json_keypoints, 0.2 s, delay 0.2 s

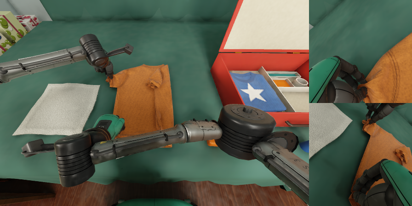R 436 149 26, 0 4 -100, 100 -2 0, 0, tips 16 44 122, 23 56 125, 6 53 123, -10 43 56, -22 42 51. L 705 201 40, -2 3 -100, -93 -37 1, 0, tips 17 -46 121, 23 -60 125, 4 -52 122, -10 -43 56, -22 -41 51. Base. Head 0 27. Camera 295 0 435, 56 0 -83, 0 -100 0
{"right": {"points": [435.7, 145.0, 145.7, 425.8, 149.4, 25.8, 445.8, 149.1, 25.8], "thumb": [16.4, 43.8, 122.4], "index": [22.5, 56.2, 125.2], "middle": [6.3, 52.5, 123.4], "ring": [-10.1, 42.8, 56.0], "little": [-21.8, 42.0, 50.8]}, "left": {"points": [707.2, 197.1, 160.1, 695.4, 197.6, 40.3, 714.0, 205.0, 40.1], "thumb": [17.4, -46.3, 121.0], "index": [23.2, -59.6, 125.0], "middle": [3.7, -52.4, 122.5], "ring": [-9.7, -42.7, 56.0], "little": [-21.9, -41.5, 51.2]}, "base": [0.0, 0.0, 0.000], "head": [-0.001, 0.479]}

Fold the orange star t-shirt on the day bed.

{"right": {"points": [434.8, 131.2, 156.6, 425.1, 141.5, 37.0, 445.1, 141.1, 37.0], "thumb": [19.6, 71.9, 107.2], "index": [20.1, 40.1, 118.5], "middle": [5.1, 40.5, 116.4], "ring": [-10.7, 42.3, 56.6], "little": [-21.1, 41.7, 50.9]}, "left": {"points": [708.7, 171.1, 187.2, 694.7, 177.0, 67.7, 713.7, 183.4, 67.5], "thumb": [19.3, -70.2, 108.1], "index": [20.8, -43.7, 118.2], "middle": [4.8, -42.0, 116.8], "ring": [-9.8, -42.8, 55.7], "little": [-21.5, -41.3, 51.6]}, "base": [0.1, 0.0, 0.000]}
